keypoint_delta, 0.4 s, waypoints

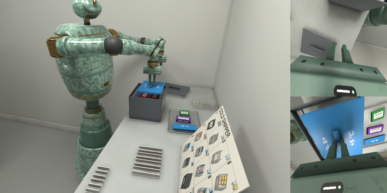R 52 423 1068, 0 100 -1, 98 0 -22, 14. L 110 407 1317, -1 100 0, -97 -1 24, 21. Base. Camera 1498, 1 44 90, 100 -2 0

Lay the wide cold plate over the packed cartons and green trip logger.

R482530501504500501494500503 L499500500 B500500500
